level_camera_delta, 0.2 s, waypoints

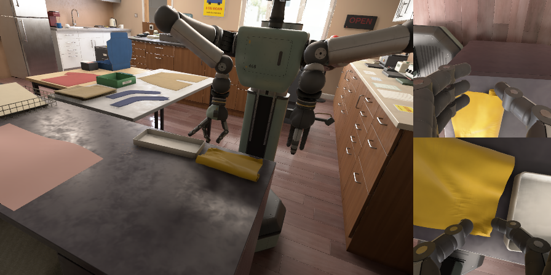R 66 456 919, -6 96 -26, -100 -4 9, 22, tips 0 -21 145, 23 101 131, 0 19 147, -23 101 131. L 343 377 743, 2 100 1, -44 2 -90, 30, tips 0 25 145, 23 -23 147, 0 -23 146, -23 -23 147. Base. Camera 527, 3 44 90, 100 -8 0

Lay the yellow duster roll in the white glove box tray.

R503481489510509497501t500500500i500502498m500500500r500503497 L500500500500500500499t500500500i500500500m500500500r500500500 B500500500
